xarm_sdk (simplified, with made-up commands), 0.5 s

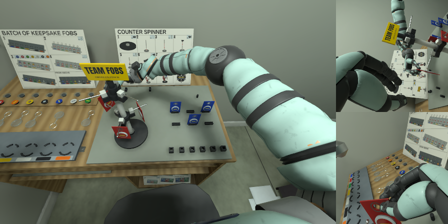R 523 148 184, -62 67 -41, 74 67 -3, 0, tips 13 34 104, 20 44 105, 5 44 105. L 332 366 311, 56 -20 -80, -30 85 -43, 14, tips 12 -26 105, 20 -53 106, 6 -53 105. Base. Head -10 48. Camera 111 -12 550, 60 -12 -79, -18 -98 2
right.set_servo_cartesian([522.5, 148.0, 184.2, -175.9, -66.0, 128.6])
right.set_gripper_position(0)
right.move_thumb(12.6, 33.8, 103.9)
right.move_index(20.3, 43.7, 105.0)
right.move_middle(4.7, 44.0, 104.8)
left.set_servo_cartesian([331.9, 365.6, 311.0, -152.0, 24.6, -148.0])
left.set_gripper_position(153)
left.move_thumb(12.1, -25.6, 104.7)
left.move_index(19.7, -52.7, 105.5)
left.move_middle(5.6, -52.7, 105.4)
base.move(0.0, 0.0, 0.0)
head.move(-10.3, 48.0)

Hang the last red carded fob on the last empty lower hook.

right.set_servo_cartesian([508.7, 158.5, 172.5, -175.7, -66.0, 129.5])
right.move_thumb(14.6, 45.6, 99.4)
right.move_index(18.7, 38.1, 102.8)
right.move_middle(4.4, 39.5, 102.1)
left.set_servo_cartesian([332.0, 365.5, 311.0, -152.0, 24.6, -148.0])
left.move_thumb(12.1, -25.2, 105.0)
left.move_index(19.7, -52.8, 105.6)
left.move_middle(5.6, -52.9, 105.5)
